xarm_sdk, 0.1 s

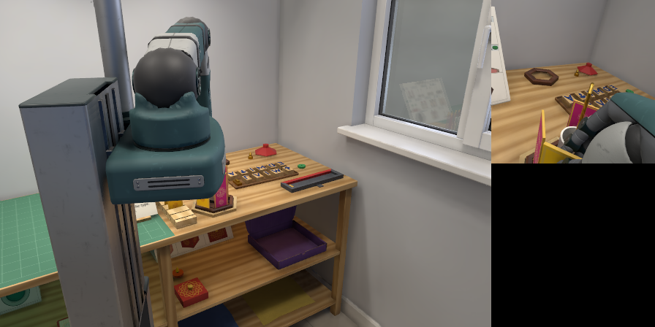R 97 639 175, -35 33 -88, 59 80 6, 0, tips 16 40 124, 21 54 125, 5 54 125. Base. Camera 122 -686 729, 10 93 -37, 99 -11 -1
arm.set_servo_cartesian([96.8, 638.6, 174.8, 175.8, -28.0, 145.5])
arm.set_gripper_position(0)
arm.move_thumb(15.6, 40.3, 124.0)
arm.move_index(21.1, 54.3, 125.2)
arm.move_middle(4.7, 54.3, 125.1)
base.move(0.0, 0.0, 0.0)

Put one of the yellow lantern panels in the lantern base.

arm.set_servo_cartesian([101.6, 653.8, 170.6, 175.4, -28.1, 145.6])
arm.set_gripper_position(3)
arm.move_thumb(17.1, 54.1, 118.4)
arm.move_index(20.3, 44.4, 121.2)
arm.move_middle(4.9, 48.6, 122.3)
